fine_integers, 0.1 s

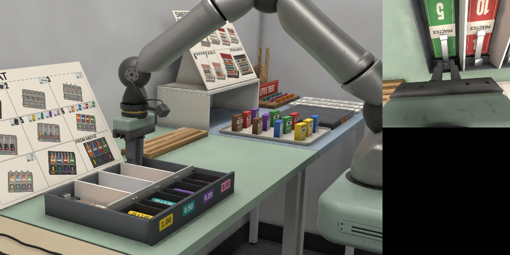R 582 225 40, 0 1 -100, 0 100 1, 17. Base. Camera -153 1224 415, 49 -84 -22, -86 -50 2
58182,22462,3986,25,31413,83,1698,0,0,0

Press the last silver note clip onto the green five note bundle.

58181,22462,3186,26,31406,82,0,1,-4,0
